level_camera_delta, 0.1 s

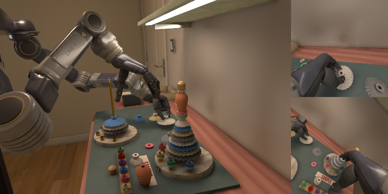R -39 166 611, 0 100 0, 98 0 19, 96, tips 15 -12 123, 21 106 124, 4 106 125, -13 107 122, -28 104 102. L 69 343 883, 30 87 -39, -79 0 -61, 9, tips 15 -28 124, 16 -61 126, 7 -44 70, -10 -40 62, -21 -39 56. Base. Camera 1245, -2 27 96, 100 7 0

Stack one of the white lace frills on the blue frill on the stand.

R500500500500500500500 L484465496500506500491t501493498i501506498m500500498r500499498l500499498
